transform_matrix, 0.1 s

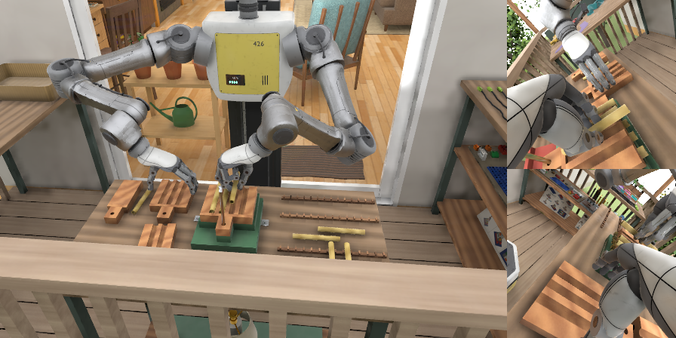R 521 -194 869, 0 4 -100, 2 100 4, 104, tips 8 -16 130, 25 118 132, 6 118 132, -11 119 128. L 584 6 931, -2 -7 -100, 1 100 -7, 9, tips 16 -38 134, 25 -63 135, 6 -63 135, -11 -47 60. Base. Camera 1417 153 1574, -81 -9 -57, -9 100 -3
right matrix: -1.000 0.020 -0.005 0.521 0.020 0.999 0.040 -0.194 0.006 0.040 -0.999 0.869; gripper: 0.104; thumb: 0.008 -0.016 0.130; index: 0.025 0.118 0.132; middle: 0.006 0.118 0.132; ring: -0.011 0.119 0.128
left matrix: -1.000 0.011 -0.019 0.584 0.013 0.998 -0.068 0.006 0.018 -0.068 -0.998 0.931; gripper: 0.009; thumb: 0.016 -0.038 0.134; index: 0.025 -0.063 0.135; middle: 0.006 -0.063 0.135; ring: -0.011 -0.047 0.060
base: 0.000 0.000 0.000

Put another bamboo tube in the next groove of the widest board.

right index: 0.025 0.118 0.131; middle: 0.006 0.119 0.132; ring: -0.012 0.119 0.128
left matrix: -1.000 0.016 -0.020 0.587 0.017 0.998 -0.068 0.006 0.019 -0.068 -0.998 0.926; gripper: 0.000; thumb: 0.014 -0.049 0.131; index: 0.025 -0.058 0.134; middle: 0.006 -0.059 0.133; ring: -0.011 -0.046 0.060
